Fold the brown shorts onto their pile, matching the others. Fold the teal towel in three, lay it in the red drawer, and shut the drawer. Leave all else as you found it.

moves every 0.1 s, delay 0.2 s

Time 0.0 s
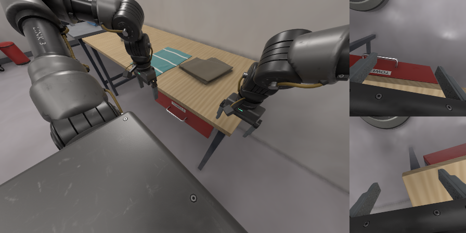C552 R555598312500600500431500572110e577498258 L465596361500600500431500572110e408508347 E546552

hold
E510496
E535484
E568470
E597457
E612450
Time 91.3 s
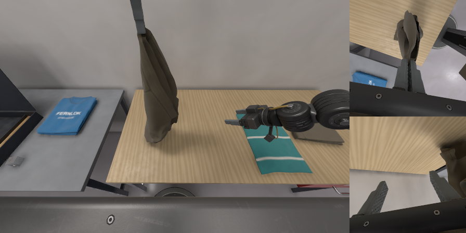C552 R566608331454570554424501435080e653554265 L477525337501600500514500401003e444465274 E500552

hold
hold
R488498502501493503497
R476496504501487505496
R471496504502485506500
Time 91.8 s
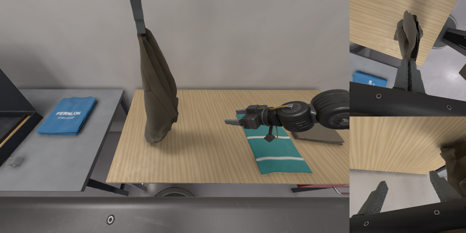C552 R564608332451569553426500432078e652555266 L477525337501600500514500401003e444465274 E500552

R471495504502484507500
R471495504502484507500
R472495504502484506495
R473495504502485506500e491504518
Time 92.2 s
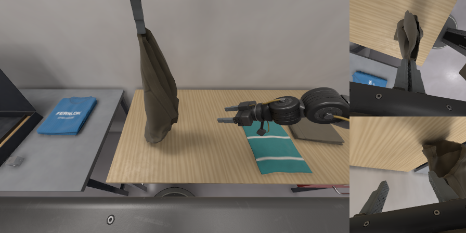C552 R551606333434563541445495417076e650558272 L477525337501600500514500401003e444465274 E500552

R473496504502485507500e490503519
R472495503502484507500e488507520
R473495503502484507496e486509521
R473496503503485506500e485506522
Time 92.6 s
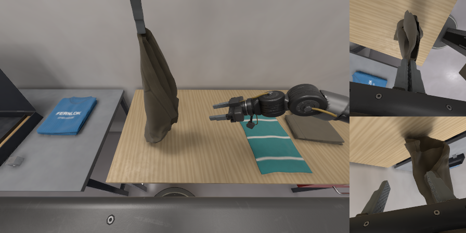C552 R539604335420555525466494406071e645560280 L477525337501600500514500401003e444465274 E500552

R473496503502485506500e484507522
R473495503502485507500e481508524
R474495503502485506496
R474495503502484506500
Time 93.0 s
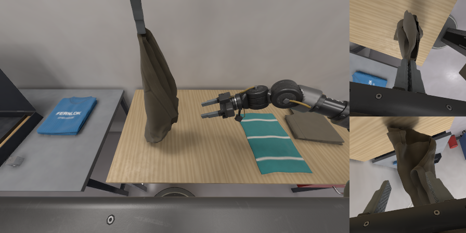C552 R527602337411546507490495401067e637563290 L476525337501600500514500401003e444465274 E500552

R474495503502484507497
R474496503502485507500
R476496502502486506500
R486497501502491503500
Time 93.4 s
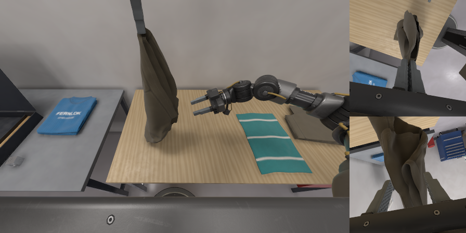C552 R516600338408537486514498401060e626566301 L477525337500600500514500401003e444465274 E500552

R495499500
R500499499500500500500
L501499499
hold
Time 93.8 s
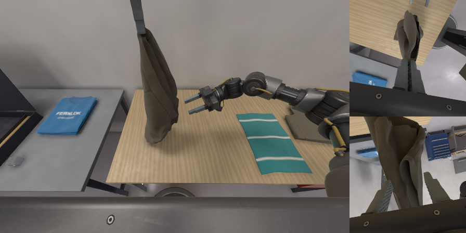C552 R512599338408534479522500402060e622566305 L477525337501600500514500401003e444465274 E500552

hold
hold
hold
hold
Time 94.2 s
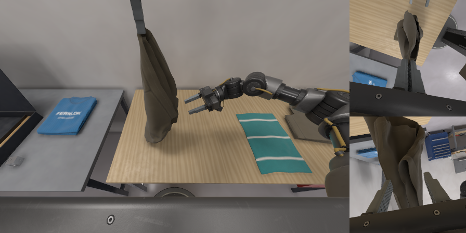C552 R512599338408534479522499402060e622566305 L476525337501600500514500401003e444465274 E500552

hold
hold
hold
hold
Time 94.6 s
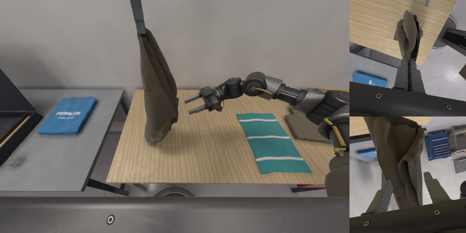C552 R512599338408534479522500402060e622566305 L476525337501600500514500401003e444465274 E500552

hold
hold
hold
hold
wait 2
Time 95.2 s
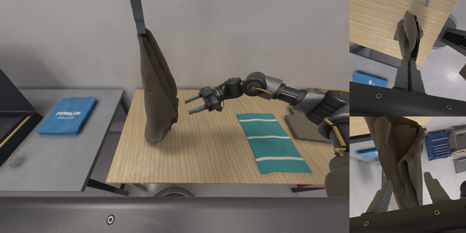C552 R512599338408534479522500402060e622566305 L476525337501600500514500401003e444465274 E500552

hold
hold
hold
hold
hold
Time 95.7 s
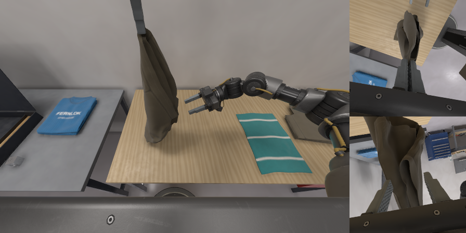C552 R512599338408534479522500402060e622566305 L476525337501600500514500401003e444465274 E500552

hold
R498501499
R488505497
R477510494
R472512493
R472513493500501500500
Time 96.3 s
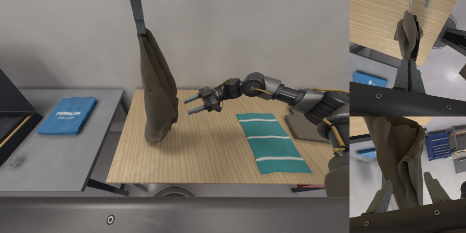C552 R509601338408534479522500402060e619568307 L476525337500600500514500401003e444465274 E500552

R472512492
R475511492e484509508
R484507495e490504505
hold
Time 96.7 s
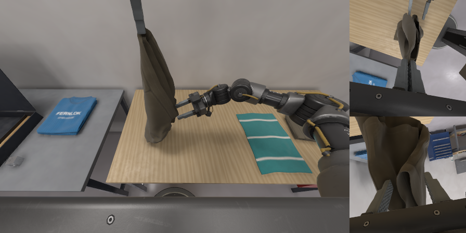C552 R497606334408534480521500402060e612573310 L476525337501600500514500401003e444465274 E500552

hold
hold
hold
hold
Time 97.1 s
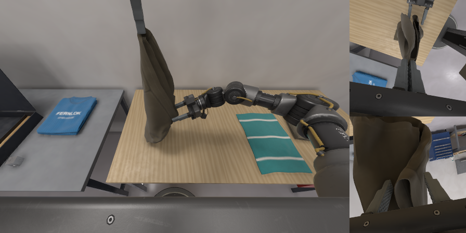C552 R494608334408534480521500402060e611574311 L476525337501600500514500401003e444465274 E500552

R500499501
hold
hold
R499500500
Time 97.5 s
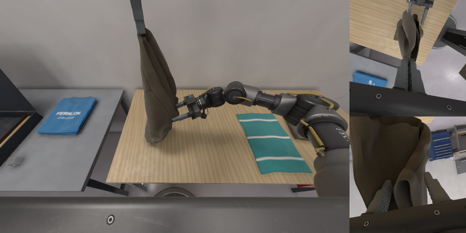C552 R494608334408534480521500402060e611573311 L476525337501600500514500401003e444465274 E500552

hold
R500500499500500500460
R500500499500500500460
R500500500500500500460
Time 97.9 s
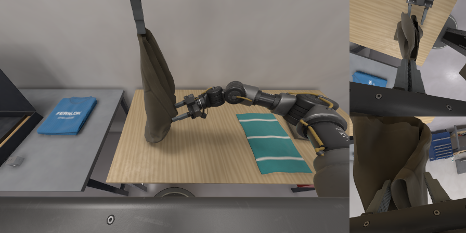C552 R494608334408534480521500402060e611573311 L476525337501600500514500401003e444465274 E500552

R500500500500500500460
R500500500500500500490
R500499499500500500492
R500499499500500500495
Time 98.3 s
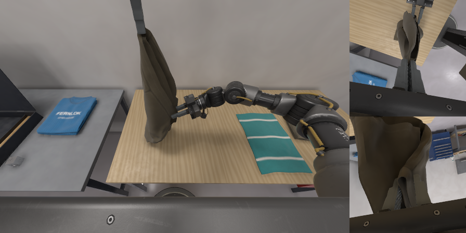C552 R494608334408534480521500402008e611574311 L476525337501600500514500401003e444465274 E500552

hold
R500500500
hold
hold
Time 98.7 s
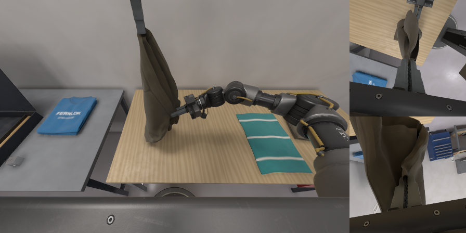C552 R494608334408534480521500402003e611573311 L476525337501600500514500401003e444465274 E500552

hold
hold
hold
hold
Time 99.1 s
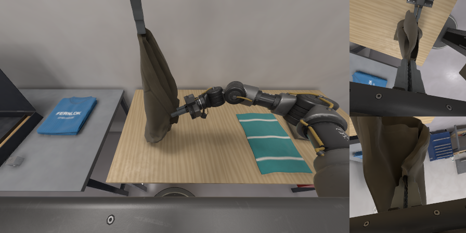C552 R494608334408534480521500402003e611574311 L476525337501600500514500401003e444465274 E500552

hold
hold
hold
hold
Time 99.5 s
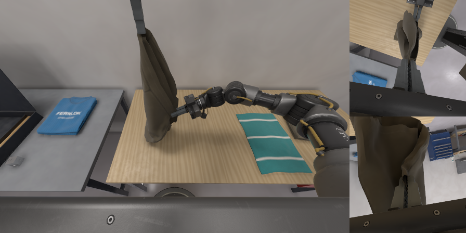C552 R494608334408534480521500402003e611574311 L476525337501600500514500401003e444465274 E500552

hold
hold
hold
hold
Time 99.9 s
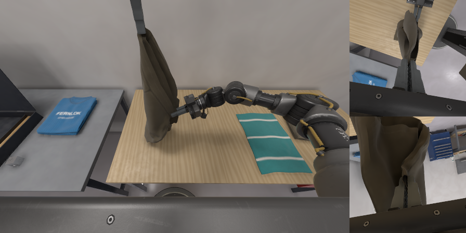C552 R494608334408534480521500402003e611574311 L476525337501600500514500401003e444465274 E500552

hold
hold
hold
hold
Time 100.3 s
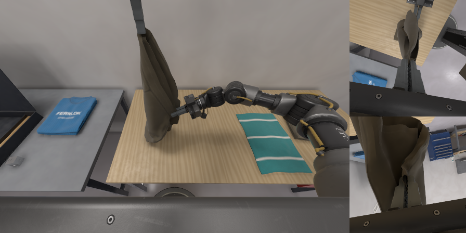C552 R494608334408534480521500402003e611574311 L476525337501600500514500401003e444465274 E500552

hold
hold
hold
hold
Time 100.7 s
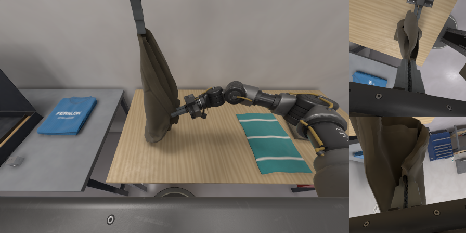C552 R494608334408534480521500402003e611574311 L476525337501600500514500401003e444465274 E500552

hold
hold
hold
hold
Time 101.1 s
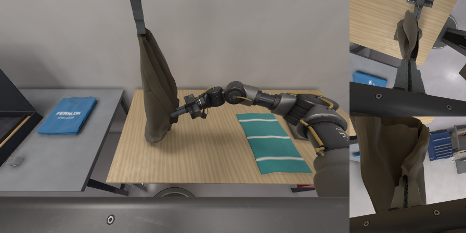C552 R494608334408534480521500402003e611574311 L476525337501600500514500401003e444465274 E500552

hold
R501499500 L499499499500499500500
R504495501502500499500 L497498500501494500500
R507490502504501497500 L495497501502489500500
R509488503504501495500 L494496501502486500500
R510488502503501495500 L494497500502486500500
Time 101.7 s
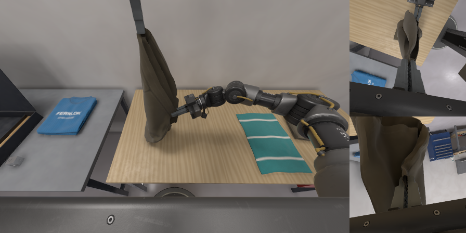C552 R495606334409536481521501402003e612571311 L476525337500600501521501402003e443465274 E500552

R510487503504501496500 L494497501502486500500
R509488503504501496500 L494497501502486501500
R509488503504501496500 L494497501502486501500e497502502
R510488503504501495500 L494497500503486500500
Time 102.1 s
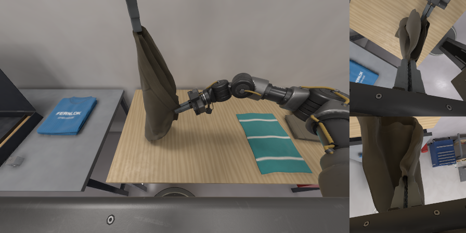C552 R500601336411543485519506402003e615565310 L473524338500600504541504409003e442465274 E500552

R510488503504501495500 L494496501502486500500
R509488503504501496500 L493496501502486500500
R509488503504501496500 L494497501502485500500
R510488502503501496500 L494497500502485500500
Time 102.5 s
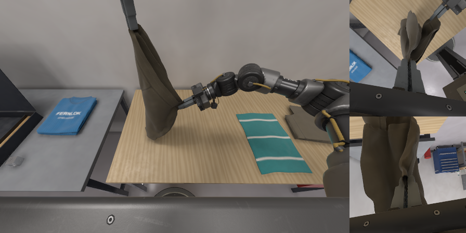C552 R504596337414550489518510402003e618558310 L470523338498600507559507420003e440465275 E500552

R510487503503501496500 L494497501502486501500e500499495
R510488503504502495500 L494497501502486500500e500497493
R509488502504502495500 L495497501502486499500e496498496
R508488502504502496500 L495498501502486498500e491500501
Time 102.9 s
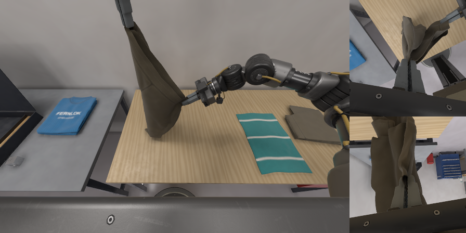C552 R508591339417555494517514402003e620552308 L468522339496599509575509435003e440465274 E500552

R508488502504502496500 L495499501502486497500e490501503
R508488503504502496500 L495499502502486497500e491500500
R508487503503501496500 L495499502502486497500e493499498
R509487502503502496500 L496498501502486497500e492499499
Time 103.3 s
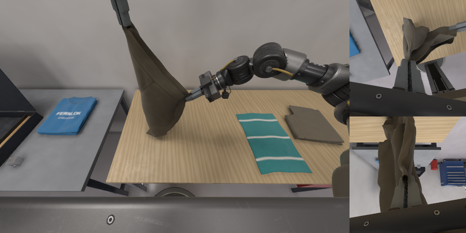C552 R512586340421561500515519403003e622546307 L466521340497599511588508452003e436465274 E500552

R509487501504502496500 L496498501502487497500
R509488501504502496500 L496498501502487497500
R508489502503502496500 L496499502502486497500
R508488503503502496500 L496499502501486497500e494500500
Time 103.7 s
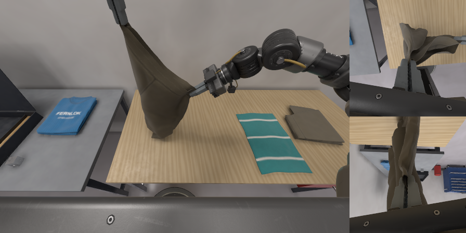C552 R516580341424565505513523404003e623540306 L464521340499599514596505472003e432465275 E500552

R508488503504502496500 L496499502501486498500e496499497
R509487502504502496500 L496499501502486498500e494499498
R509487502503502496500 L496498501502486497500e492501500
R509488502503502495500 L495498501502487497500
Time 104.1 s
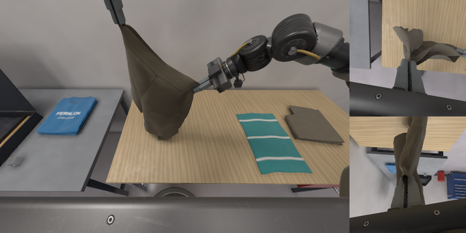C552 R519575342429569511512527405003e624534304 L462521341500599515600501493003e430465274 E500552

R507488502504502495500 L496500502502487496500
R506488502504502496500e501484495 L497502502502487495500
R506488502503503497500 L498503502502487494500e483503502
R506488502503503497500 L498503501502487494500e485501499
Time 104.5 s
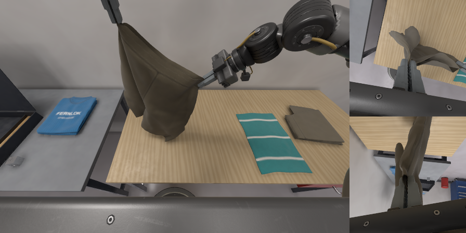C552 R523570343434573517511532406003e623528303 L461521342502598518599496513003e424466276 E500552

R507488502504503496500 L498502501502487494500
R507488502504503496500 L499502501502487494500
R506488503503502496500 L498503502501487494500
R506488503503502496500 L497503502502487494500
